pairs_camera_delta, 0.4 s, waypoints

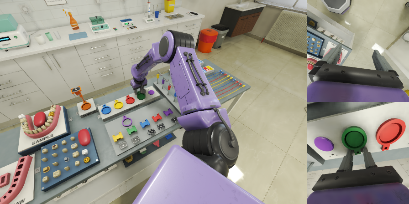R -103 -74 887, -14 47 87, -86 38 -34, 34. L -533 380 74, 0 66 75, -61 59 -53, 94. Base. Head -53 48. Camera 650, 0 -66 -75

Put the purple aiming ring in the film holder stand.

R: position x=+0 y=-8 z=-8 | L: position x=+0 y=+0 z=+0 | base forward=+0 left=+0 turn_left=+0.0
